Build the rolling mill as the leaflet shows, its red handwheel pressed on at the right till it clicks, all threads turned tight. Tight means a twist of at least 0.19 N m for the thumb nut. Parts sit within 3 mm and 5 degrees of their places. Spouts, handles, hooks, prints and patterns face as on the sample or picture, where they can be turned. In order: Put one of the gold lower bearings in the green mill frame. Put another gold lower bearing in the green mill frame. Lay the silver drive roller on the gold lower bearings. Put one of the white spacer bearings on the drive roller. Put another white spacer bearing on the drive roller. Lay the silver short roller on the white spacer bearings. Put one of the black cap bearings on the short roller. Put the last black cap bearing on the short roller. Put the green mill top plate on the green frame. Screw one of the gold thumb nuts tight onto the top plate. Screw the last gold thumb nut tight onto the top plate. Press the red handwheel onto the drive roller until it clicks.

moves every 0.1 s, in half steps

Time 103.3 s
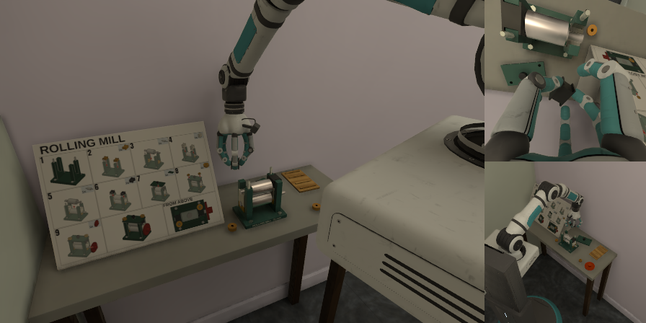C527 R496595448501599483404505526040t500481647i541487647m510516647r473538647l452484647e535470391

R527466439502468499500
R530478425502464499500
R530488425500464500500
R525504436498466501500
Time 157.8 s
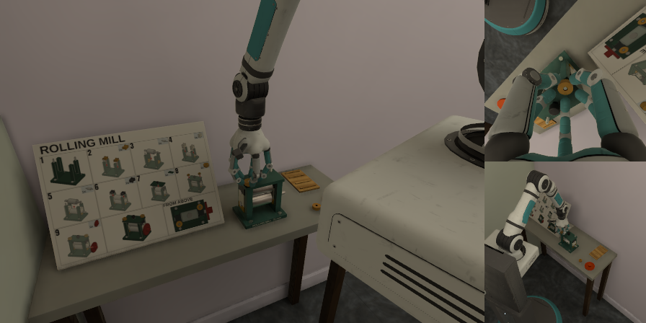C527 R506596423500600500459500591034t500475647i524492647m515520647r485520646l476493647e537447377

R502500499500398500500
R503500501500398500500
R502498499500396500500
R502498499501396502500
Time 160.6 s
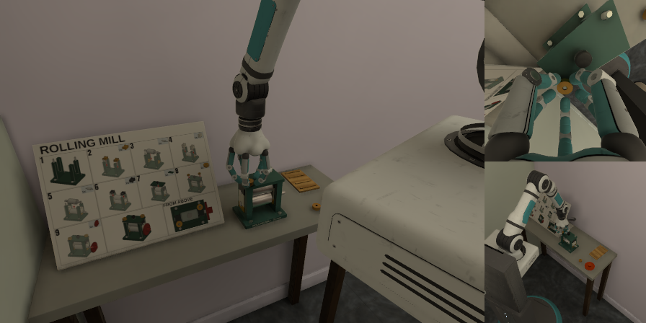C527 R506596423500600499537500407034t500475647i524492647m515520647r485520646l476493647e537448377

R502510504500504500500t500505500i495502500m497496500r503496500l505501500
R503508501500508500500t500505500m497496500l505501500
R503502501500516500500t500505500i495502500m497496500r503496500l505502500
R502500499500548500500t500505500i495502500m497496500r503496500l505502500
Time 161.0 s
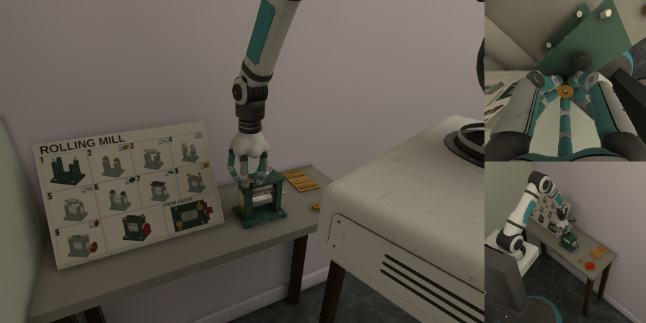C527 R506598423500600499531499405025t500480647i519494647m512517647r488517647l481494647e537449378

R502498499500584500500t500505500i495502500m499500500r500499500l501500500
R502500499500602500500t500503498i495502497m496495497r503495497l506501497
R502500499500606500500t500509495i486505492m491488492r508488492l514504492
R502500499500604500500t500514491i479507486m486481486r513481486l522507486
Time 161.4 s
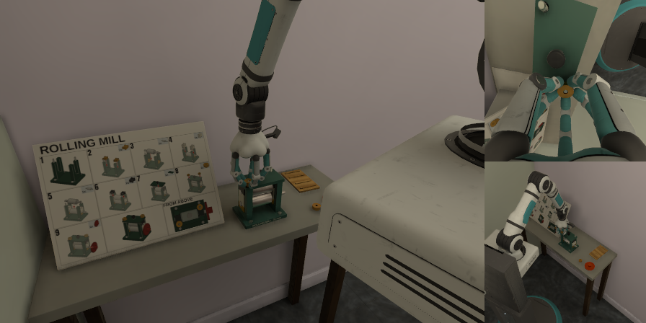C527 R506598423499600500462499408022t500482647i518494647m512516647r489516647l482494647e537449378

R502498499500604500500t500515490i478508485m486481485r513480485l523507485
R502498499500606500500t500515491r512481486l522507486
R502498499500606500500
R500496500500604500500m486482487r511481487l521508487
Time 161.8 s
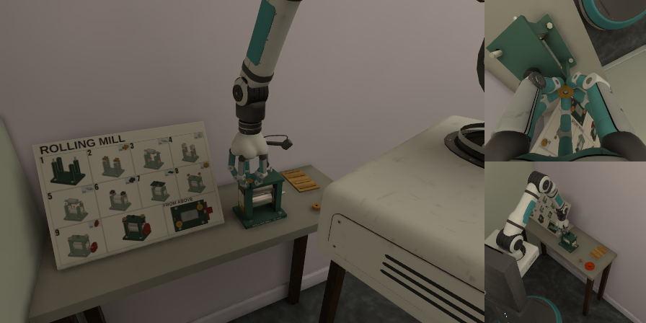C527 R506598423500600500407500463020t500483646i517494646m511515646r490516646l483494646e537449378

R500496500500604500500
R500496500500604500500
R500496500500606500500
R500498500498606501500i480510486
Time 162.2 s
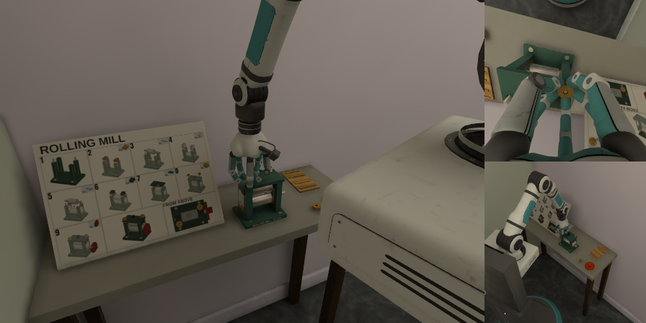C527 R506598423500600500408500540020t500483646i517494646m511515646r490516646l483494646e536449378

R501498502498604501500
R501496502500604500500
R501496502500606500500
R501496502500606500500
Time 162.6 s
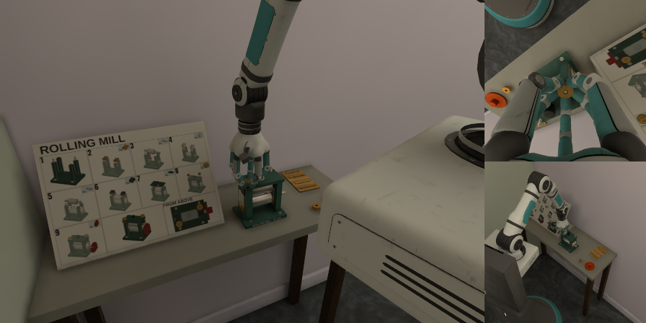C527 R506598423500600499454501589020t500483646i517494646m511515646r490515646l483494646e536449378

R501496502500604500500
R501498502500604500500
R503496501501606502500
R503496501500606500500
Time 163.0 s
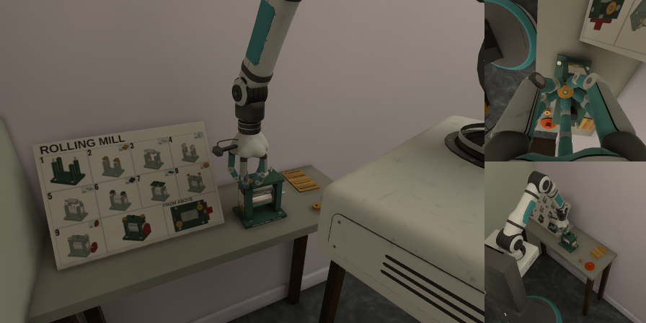C527 R506598423500600499541501591020t500483646i517494646m511515646r490515646l483494646e537449378

R503498501500604500500
R503496501500604500500i480510486m487482487r510480487l521509486
R503496501500606500500
R503498501500606500500
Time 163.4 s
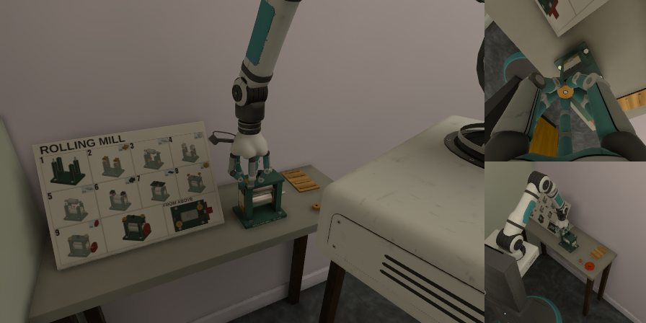C527 R506598423500600499594501535020t500483646i517494646m511515646r489515646l483494646e536449378

R503496501500604500500
R503496501500604500500
R503498501500606500500
R504496498500606500500
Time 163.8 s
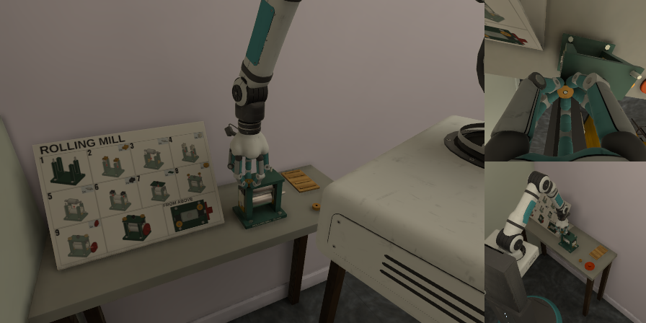C527 R506599423500600499591500458020t500483646i516494646m512515646r490516646l483495646e536449378

R504496498500578500500t500514492i480512486l522507486
R502498499500536500500
Ri481514486m484484487r508479487l522505487
hold
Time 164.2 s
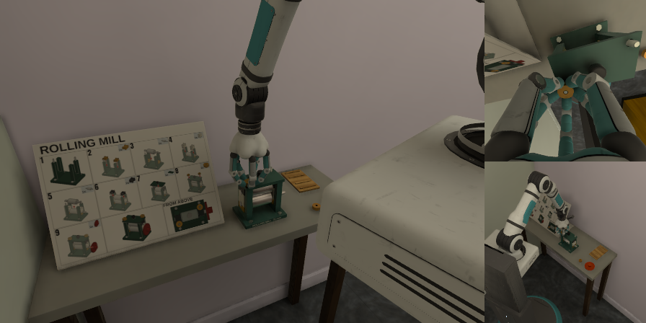C527 R506599423499600500571500429021t500483646i516493646m513514646r491517646l483496646e536449378

Ri481512486m485484487r509480487l521504487
Rt500507497i491506495m492492495r504489495l511502495
R504496498500500500500t500499500i499500500m500499500r501500500l500501500
R504492498500498500500i501500500m501500500r500501500l499500500
R504488498m500501499r499500499
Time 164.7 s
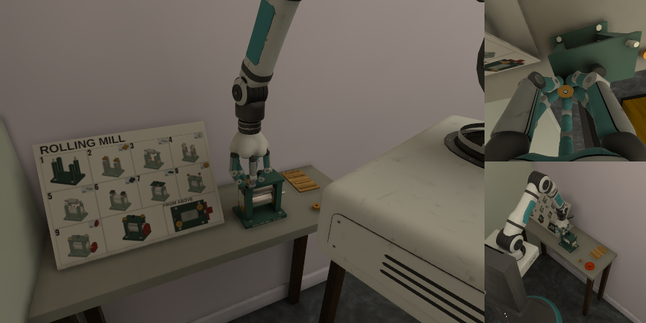C527 R506598423500600500571500430024t500481647i518491647m514515647r491518647l481496647e537449378

R504488498500472500500t500500499i500501499m500501499r499500499l500500499
R504490498500432500500t500499499i501500499r499501499l499500499
R504494498500406500500t500495499i505499499m502504500r497504500l495498499
R502498499501400502500t500495500i505499500r496503501
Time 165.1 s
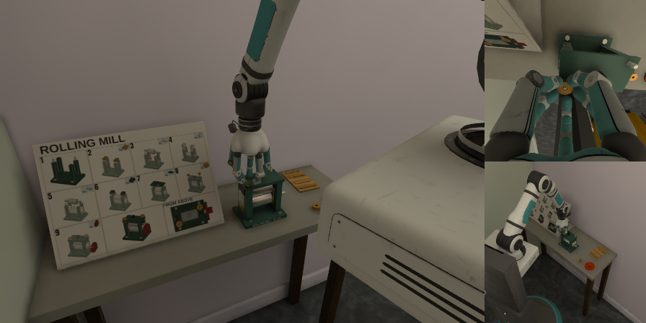C527 R506596423500600500594500467027t500479646i519492646m514516646r489519646l480495646e537448377

R502498499501400502500t500496501i504500501l496497501
R502498499500400500500m500502501
R502498499500400500500i501501500r498500500
R502498499500398500500m499501500
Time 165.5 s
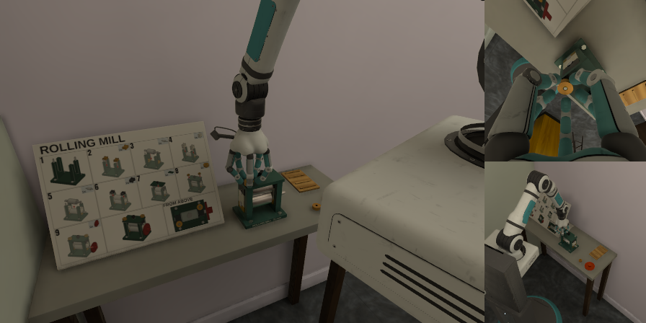C527 R506596423500600500595500532034t500475646i523492647m515519647r486521646l476493647e537448377

R502498499501398502500i501500500
R502498499501400502500
R504498498500400500500
R504498498500400500500
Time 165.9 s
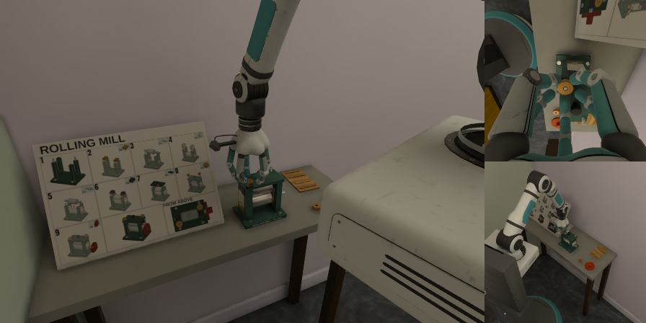C527 R506596423500600500538500593034t500475647i524492647m515520646r485521646l475492647e537448377

R502498499500400500500
R503498501501400502500
R502500499501400502500
R502500499500400500500
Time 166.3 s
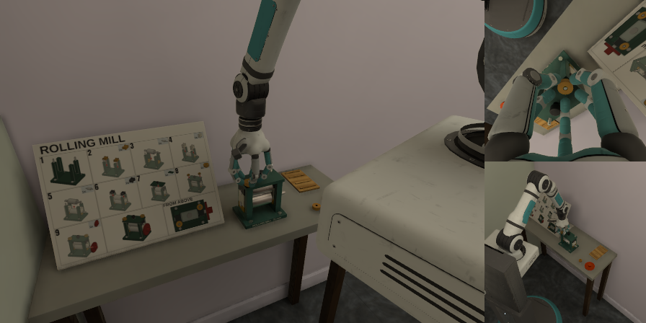C527 R506596423499600500464500593034t500475647i524492647m515520646r485521646l475492647e537448377

R502498499500424500500
R502498499500466500500
hold
hold
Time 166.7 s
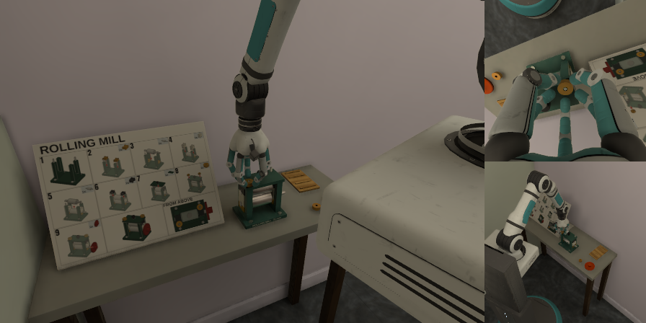C527 R506596423500600499435500576034t500475647i524492647m515520646r485521646l475492647e537448378

Rl501500499
R502506499t500504500i496501500m498497500r502497500l505501499
R502512499500504500500t500505500i495502500m497496500l505501500
R502508499500508500500t500505500r503496500
R502502499500516500500t500505500i495502500m497496500r503496500l504502500
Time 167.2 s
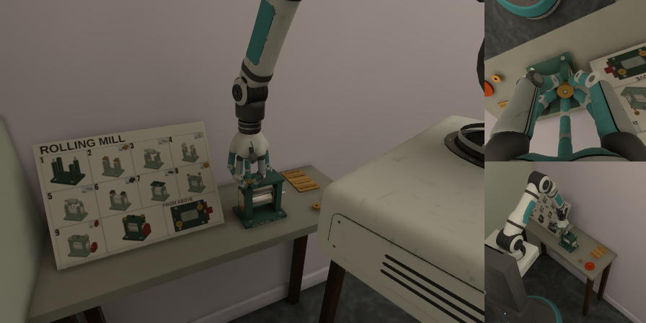C527 R506598423500600499437500578027t500479647i520493647m512517647r487518646l480493647e537449378

R502498499500548500500t500503500i495502500m497496500r503496500l505502500
R503498501500580500500t500499500i495502500m499500500r503496500l505502500
R503500501500578500500t500505498i494502497m495495497r503495497l507501497
R502500499500558500500t500513493i484507489m489486490r508486490l517503489
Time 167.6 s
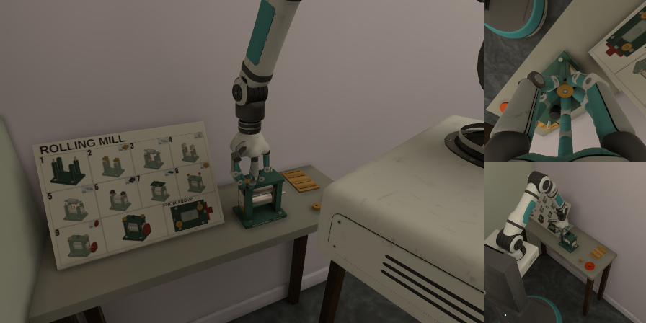C527 R506598423500600499479501598023t500480647i518493648m512516647r490516647l481495648e537449378

R502498499500548500500t500520488i474510481m484479483r513478483l526506482
R502498499500546500500t500521487i474512480m482478481r513476482l527504481
R502496499500546500500i475513481m481480482r512477483l527502482
R502496499500544500500i477514482m480482483r510476484l528499483
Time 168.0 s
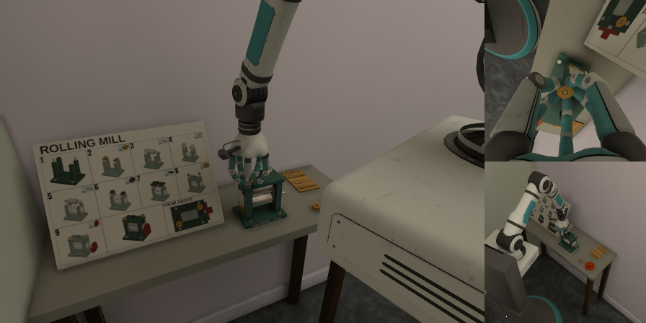C527 R506599423500600499510501600020t500482646i515491646m514512646r493517645l482499646e536450378

R502496499501534502500i477516482m479483483l528497483
R502496499503522501500i478517482m478484483r508475484l528495483
R502496499500516500500
R502496499500516500500i478518482m477485483r507474484l529494482
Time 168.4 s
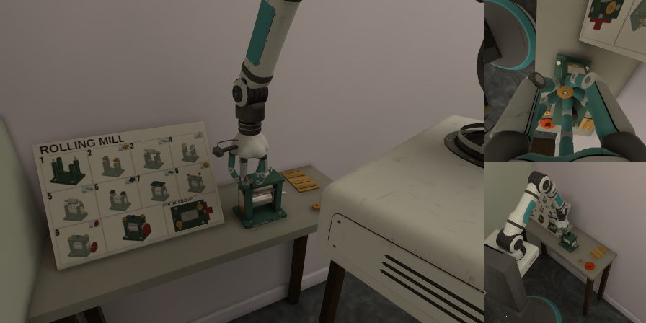C527 R506599423500600500531500595020t500482646i515491646m514511646r493517645l482499646e536449378

R502496499500518500500
R502498499500498500500i478519482m476485483r506474484l529493482
hold
Ri478519482m477485483l530493482
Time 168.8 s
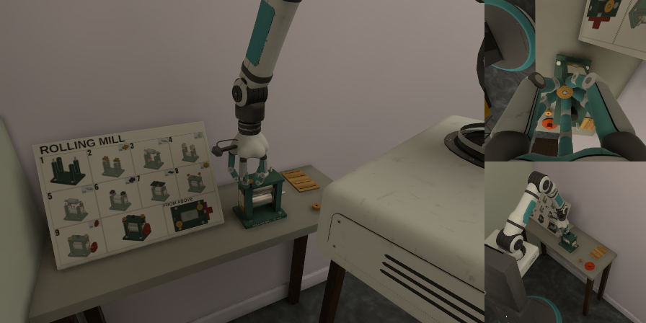C527 R506599423500600500534500594020t500482646i516493646m512513646r490515645l482496646e536450378

hold
hold
Rt500517491i480511486m482485486r511480487l526499485
Rt500507496i491504495m492493495r505491495l512500494
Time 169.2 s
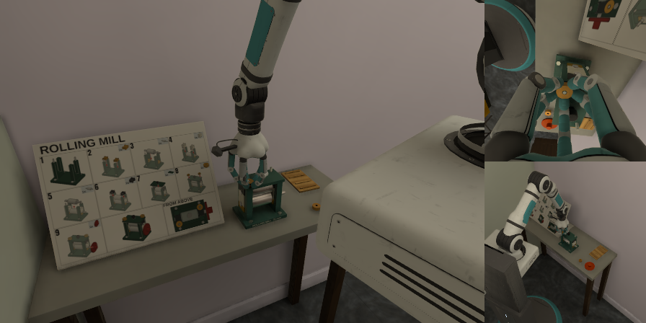C527 R506599423500600500534500594020t500482646i517497646m510514646r488514646l482494646e536450378

R506494498t500499500i500499500m501500500r501501500l500501500
R505488496500500500500
R505478496i500500499r500501500l500500499
R504472498t500500499i500500499m499500499r500500499l499499499
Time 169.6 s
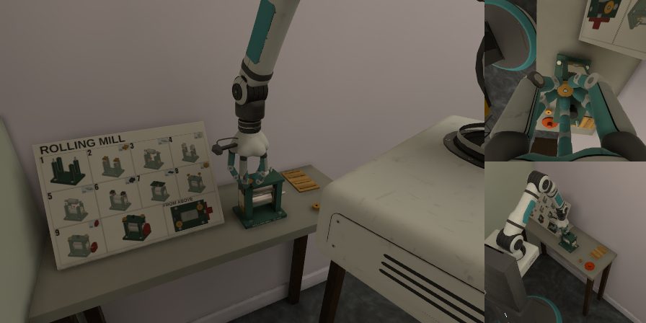C527 R506597423500600500533500594024t500481646i519495646m513515647r488516646l481494647e537448377

R504480498t500498500i501499499m500501499r499501499l498499500
Rt500495500i505498500m503504500r497504500l495498500
Ri505497501m503505501r498504501
Rt500496500l497499500
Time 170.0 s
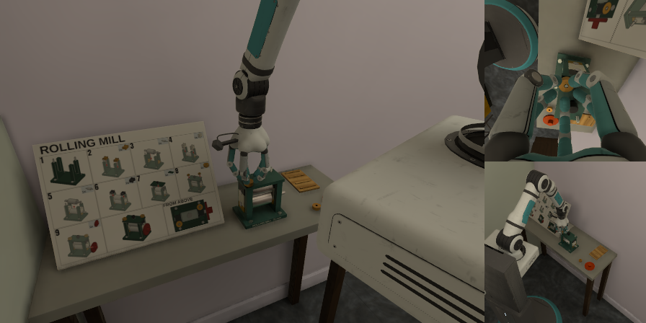C527 R506594423500600500534500594028t500478646i520494645m513517646r486518646l478493646e538446377

R502496499i503499501
R504488500503500501500
R509478501506500504500i501500500m500501500
R523472503515498509500r499501500
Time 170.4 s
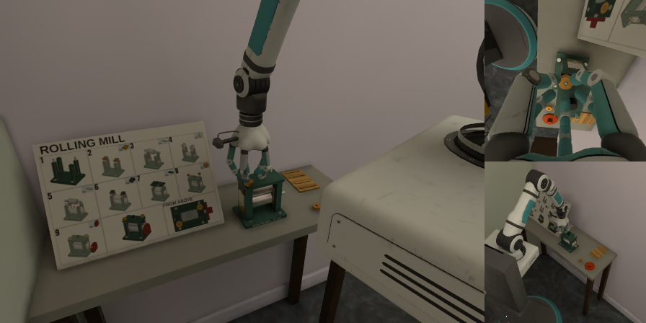C527 R507592423499600502534499594033t500475646i524493647m515520647r486519646l477493646e539444375

R542470507521498513500
R557478511528500515500
R562490514529502514500
R552500511523502510500
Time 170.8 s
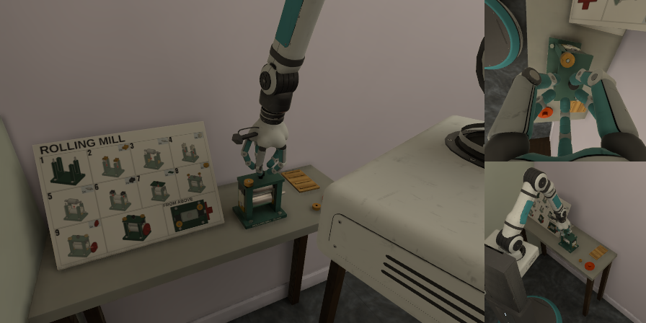C527 R515588425490598518534486593034t500475646i524493646m515520647r485520646l477493646e547437372

R535504507518500508500
R530506505515500505500
R534504508514500503500
R543508510519502503500
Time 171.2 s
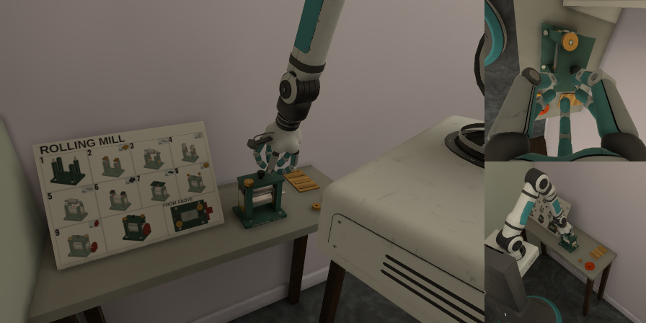C527 R523589427485594531535476590034t500475646i524493646m515520647r485520646l476493646e550436373

R561518512526502505500
R578530516527502502500
R586538521516502496500
R583544522500502489500
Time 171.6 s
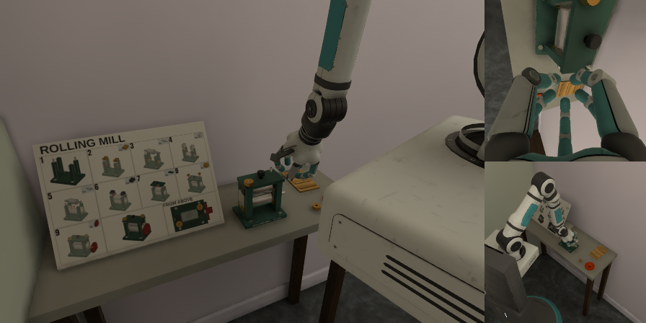C527 R539595432485587547537461584034t500475646i524493646m515520647r485520646l476493646e556441381

R574546522484502487500
R564546519472500485500
R554546517468498485500
R547548515467498488500
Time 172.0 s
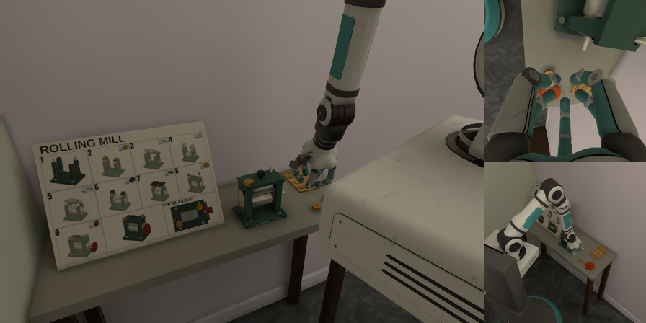C527 R554606436494595531533473590034t500475646i524493646m515520647r485520646l476493646e563449389

R540550514468496490500
R534552510469494493500
R527554508470494495500
R518550506474494495500
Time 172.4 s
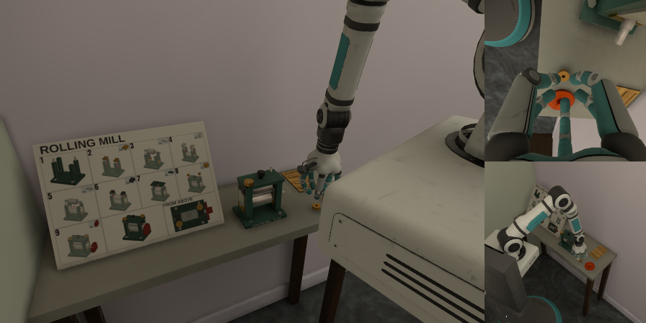C527 R561618438498600507528494596034t500475646i524493646m515520647r485520646l476493646e567460397

R510538503486496497500
R504524498495500498500
hold
R499500498500500500500
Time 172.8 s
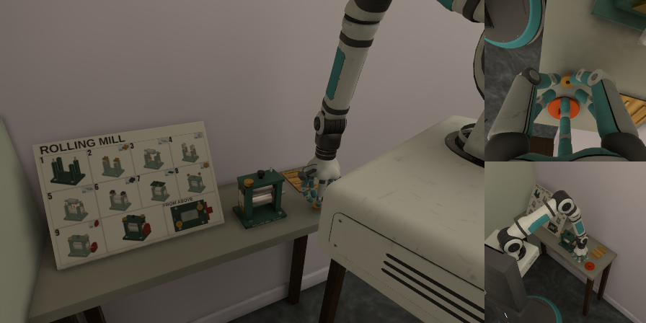C527 R562624438500600500527500596034t500475646i524493646m515520647r485520646l476493646e567467400

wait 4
R499498498
hold
R499498498
hold
hold
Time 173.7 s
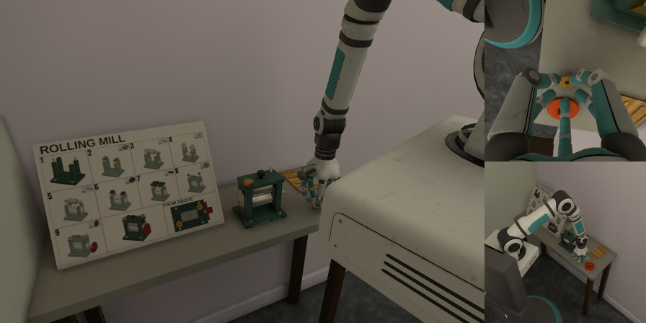C527 R562624438500600500527500596034t500475646i524493646m515520647r485520646l476493646e567467400

R500506500500498500500
R499514503
R499522503
R501526502501498502500
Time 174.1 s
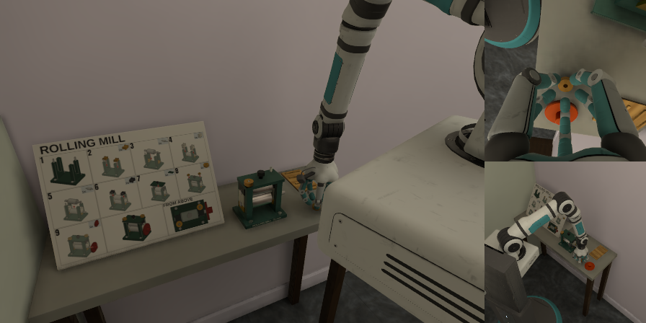C527 R562628439500600500526501597034t500475646i524493646m515520647r485520646l476493646e566470401

R502524499
R502518499
R499508498
hold
